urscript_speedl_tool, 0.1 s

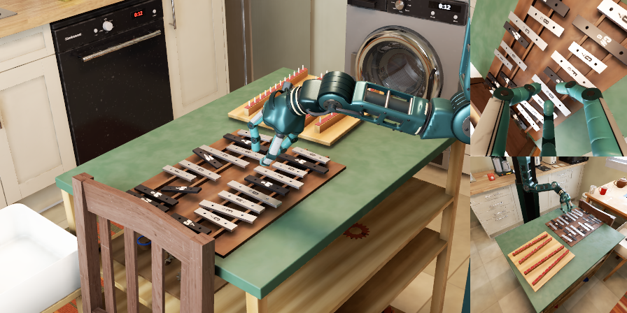R 34 695 1269, -37 90 24, 75 44 -49, 30, tips 0 -23 152, 20 12 152, -20 12 152. Base. Camera 802, -2 48 87, 100 5 0

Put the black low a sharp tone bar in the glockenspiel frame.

speedl(in_tool([0.000, 0.037, 0.074, 0.00, 0.00, 0.00]), a=5)
rq_move(202)
set_thumb([0.000, 0.000, 0.000])
set_index([0.000, 0.000, 0.000])
set_middle([0.000, 0.000, 0.000])
set_base([0.000, 0.000, 0.00])
